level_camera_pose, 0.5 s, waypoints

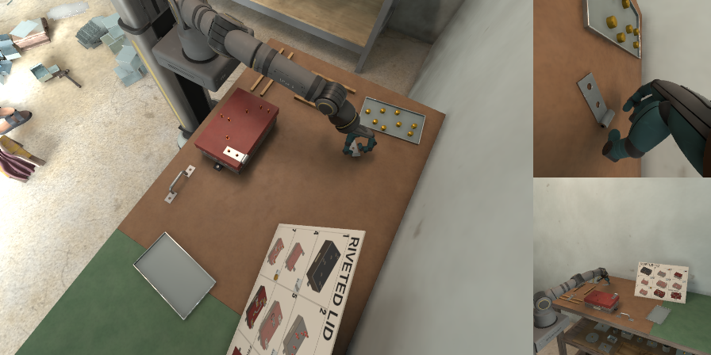R 269 680 329, 5 87 -50, 99 1 12, 20, tips 13 17 91, 14 62 92, 5 37 62. Base. Camera 702, -1 94 35, 100 1 0
R567670332505587450599501512020t500500500i500500500m500500500 B500500500

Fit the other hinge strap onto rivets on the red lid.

R567674332506586450599500512020
